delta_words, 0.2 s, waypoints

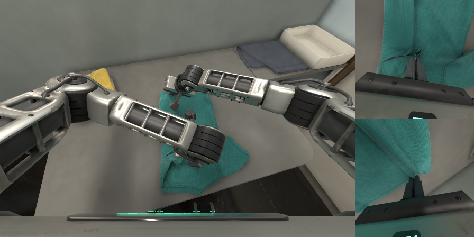R -23 467 449, -33 80 50, -93 -37 -1, 3. L 38 462 181, -9 95 31, 100 9 0, 4. Base. Head 0 56. Camera 1278, 0 83 56, 100 0 0

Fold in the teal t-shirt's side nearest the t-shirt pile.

R left 1 up 2 close 2 L left 2 up 4 away 1 close 3 E500499
